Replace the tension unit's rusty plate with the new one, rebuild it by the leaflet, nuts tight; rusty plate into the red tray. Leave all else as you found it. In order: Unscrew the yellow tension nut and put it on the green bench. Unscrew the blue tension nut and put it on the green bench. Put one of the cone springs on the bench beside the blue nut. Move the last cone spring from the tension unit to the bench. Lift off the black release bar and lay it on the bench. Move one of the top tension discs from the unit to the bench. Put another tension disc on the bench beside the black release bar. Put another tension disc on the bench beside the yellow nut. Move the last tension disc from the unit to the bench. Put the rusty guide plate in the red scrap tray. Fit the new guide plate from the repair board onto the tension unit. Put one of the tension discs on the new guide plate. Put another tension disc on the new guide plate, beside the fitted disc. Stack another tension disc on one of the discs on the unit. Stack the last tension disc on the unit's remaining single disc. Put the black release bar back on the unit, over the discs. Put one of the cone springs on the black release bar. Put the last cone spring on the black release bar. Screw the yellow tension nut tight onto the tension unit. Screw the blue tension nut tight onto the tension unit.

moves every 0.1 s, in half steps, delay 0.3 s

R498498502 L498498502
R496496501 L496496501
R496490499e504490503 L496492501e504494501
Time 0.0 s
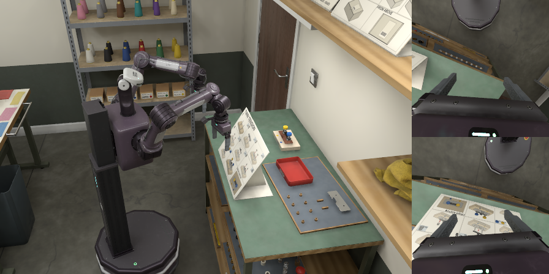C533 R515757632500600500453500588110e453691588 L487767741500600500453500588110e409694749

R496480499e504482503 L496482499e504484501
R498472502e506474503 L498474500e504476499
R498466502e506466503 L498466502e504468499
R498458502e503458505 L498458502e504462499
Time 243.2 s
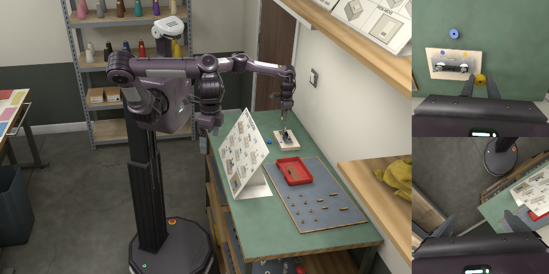C533 R501686528500600500536500593110e427620546 L610780728500600500480500598027e539692732

L498512491499472498500
L496510498499492498500
hold
L497498500
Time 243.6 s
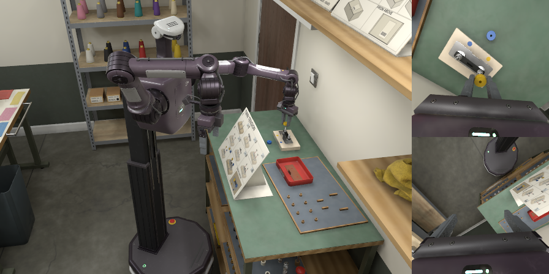C533 R501686528500600500536500593110e426620546 L612783718500600500433500574027e541696728

hold
hold
hold
L496500498
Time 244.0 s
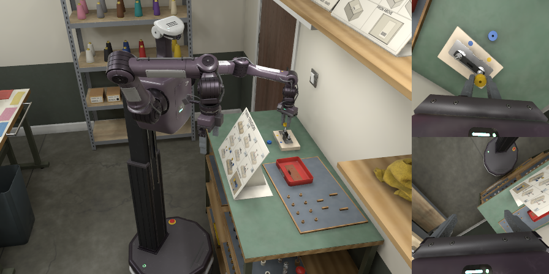C533 R501686528500600500536500593110e426620546 L612784718500600499432500573027e541696728

L497504500
L497506500
L496506498
L496506498502498499500
L497508500
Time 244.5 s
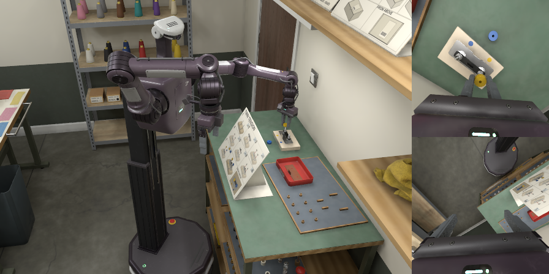C533 R501686528500600500536500593110e426620546 L612785718500600499432500574027e541697727

L496508501500500500500
L494506499
L497502500
hold
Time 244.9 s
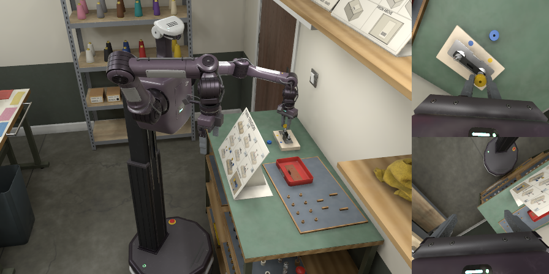C533 R501686528500600500536500593110e426620546 L612787718500600500432500573027e541698727

hold
hold
L496500498500548500500
L496500498500598500500
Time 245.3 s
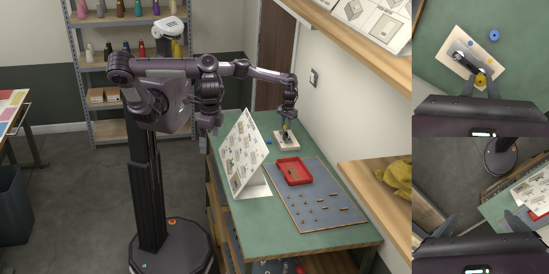C533 R501686528500600500536500593110e426620546 L612788718500600500432500573027e541698726

L496500498500616500500
L496500498500616500500e506484492
L496500498500616500500
L496498498500616500500
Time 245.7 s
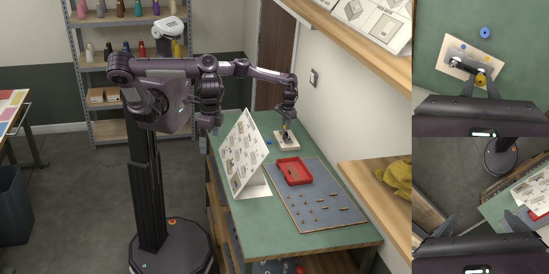C533 R501686528500600500536500593110e427620546 L612788718500600500472500596027e542697726

L496498498500616500500
L496498498500616500500
L496498498500616500500
L496498498500616500500
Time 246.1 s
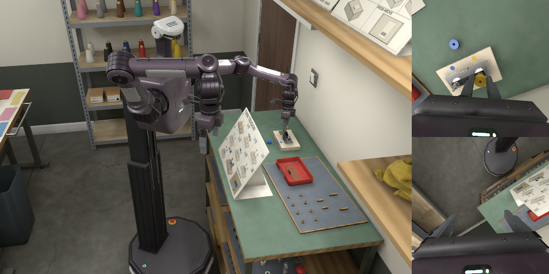C533 R501686528500600500536500593110e427620546 L612788718500600500547500588027e542694726

L495498497500616500500e510482490
L495498497500616500500
L495498497500616500500
L495498497500616500500
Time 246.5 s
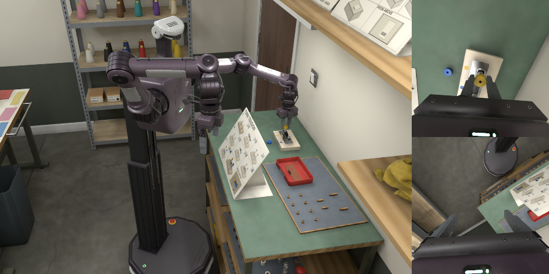C533 R501686528500600500536500593110e427620546 L612788718500600500598500519027e543692726

L495498497500616500500
L495498497500616500500
L493498498500616500500
L493498498500616500500e503502495
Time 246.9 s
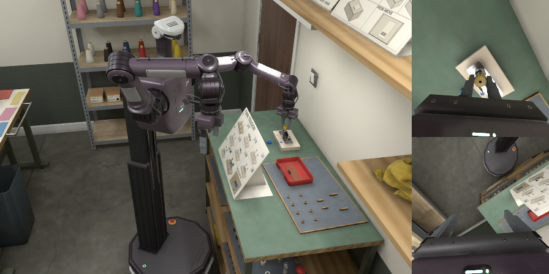C533 R501686528500600500536500593110e426620546 L612788718500600500569500428027e544687725

L493496498500616500500
L493496498500614500500e503506495
L493496498500616500500
L494496499500616500500e506502492
